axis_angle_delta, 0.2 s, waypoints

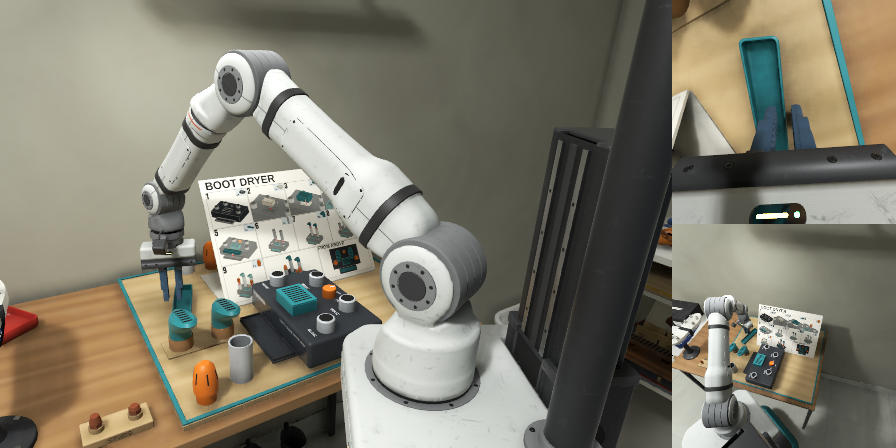R 526 -386 47, -1 5 -100, 98 21 0, 16. Base. Camera 228 565 574, -6 -94 -35, -100 5 3

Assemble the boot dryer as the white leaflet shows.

position: 0.0 0.0 -1.4
base: 0.0 0.0 0.0
